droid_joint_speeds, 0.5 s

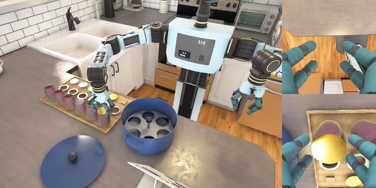R joints 75 49 -74 80 -100 93 -59, 547 -301 103, 0 0 -100, -3 -100 0, 58, tips 19 -37 131, 19 37 131, -19 37 131, -19 -37 131. L joints 120 86 -103 135 -76 101 -43, 330 299 220, 0 0 -100, -5 -100 0, 38, tips 18 27 131, 19 -27 131, -19 -27 131, -19 27 131. Torso joints 785. Base. Camera 1035 180 754, -68 -36 -64, -48 88 1

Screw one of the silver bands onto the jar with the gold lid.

[0.00, 0.24, 0.05, 0.42, 0.08, 0.09, 0.17, 0.48, 0.000, 0.000, 0.000, 0.000, 0.000, 0.000, 0.000, 0.000, 0.000, 0.000, 0.000, 0.000, 0.00, 0.00, 0.00, 0.00, 0.00, 0.00, 0.00, 0.66, 0.000, 0.000, 0.000, 0.000, 0.000, 0.000, 0.000, 0.000, 0.000, 0.000, 0.000, 0.000, 0.000, 0.000, 0.000, 0.000]
